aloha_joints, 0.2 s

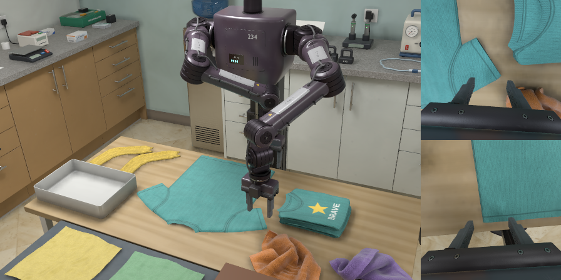R joints 81 -21 -115 90 -68 -8 21, 247 146 50, 0 0 -100, -1 -100 0, 67. L joints 84 32 -108 68 -68 3 122, 565 234 67, 0 0 -100, 9 100 0, 61. Torso joints 810. Base. Camera 1690 683 985, -77 -42 -47, -46 89 -5
[1.470, 0.559, -1.893, 1.186, -1.190, 0.054, 2.132, 0.56, 1.419, -0.359, -2.000, 1.563, -1.195, -0.144, 0.364, 0.61, 0.810, 0.000, 0.000, 0.000]

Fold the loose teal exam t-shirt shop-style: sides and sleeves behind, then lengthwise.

[1.418, 0.527, -1.910, 1.122, -1.138, 0.054, 2.110, 0.31, 1.340, -0.347, -2.003, 1.518, -1.208, -0.202, 0.312, 0.31, 0.810, 0.000, 0.000, 0.000]
